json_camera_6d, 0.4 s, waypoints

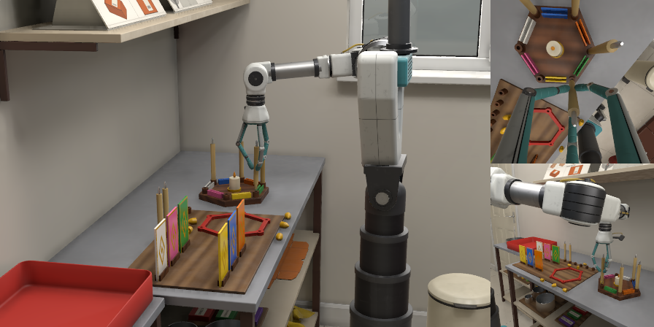R 35 9 2477, 1 96 27, 98 4 -20, 11, tips 0 -12 199, 11 5 200, -10 6 200. Base. Camera 793, -1 -96 -27
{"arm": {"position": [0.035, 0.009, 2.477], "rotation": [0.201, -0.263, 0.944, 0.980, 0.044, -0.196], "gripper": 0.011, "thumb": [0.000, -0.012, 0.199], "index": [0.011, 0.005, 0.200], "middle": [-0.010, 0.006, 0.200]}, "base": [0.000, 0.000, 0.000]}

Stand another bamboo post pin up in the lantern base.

{"arm": {"position": [0.034, 0.015, 2.479], "rotation": [0.200, -0.273, 0.941, 0.979, 0.029, -0.200], "gripper": 0.000, "thumb": [0.000, -0.003, 0.197], "index": [0.004, 0.000, 0.197], "middle": [-0.002, -0.001, 0.196]}, "base": [0.000, -0.001, 0.000]}
